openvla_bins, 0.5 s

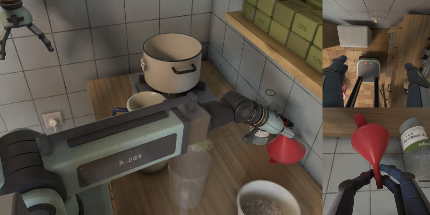R 355 57 854, 75 24 62, -41 -57 71, 1, tips 0 -10 145, 12 15 146, -12 2 145. L -440 -185 995, 0 78 63, 96 -18 23, 126, tips 0 75 145, 12 -74 147, -12 -74 147. Camera 1581, 0 -78 -63

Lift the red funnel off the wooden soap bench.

110 119 125 131 113 135 0 128 129 128 128 126 127 128 127 128 128 128 128 128 128 128 212 128 117 128 128 140 128 128 140 128
